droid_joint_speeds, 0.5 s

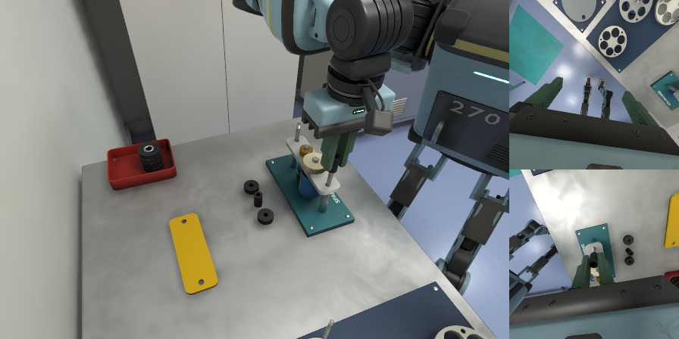R joints 141 43 -93 109 -72 96 6, 469 -190 142, 0 0 -100, 86 -50 0, 15. L joints 151 30 -96 95 -62 98 -115, 483 130 216, 0 0 -100, 0 -100 0, 110. Torso joints 365. Base. Camera 837 -53 491, -55 -44 -71, -63 77 1

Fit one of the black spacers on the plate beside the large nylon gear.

[-0.07, 0.02, -0.10, 0.08, -0.10, -0.13, 0.02, 1.00, 0.01, 0.00, 0.00, 0.00, 0.00, 0.00, 0.00, 0.00, -0.002, 0.000, 0.000, 0.000]
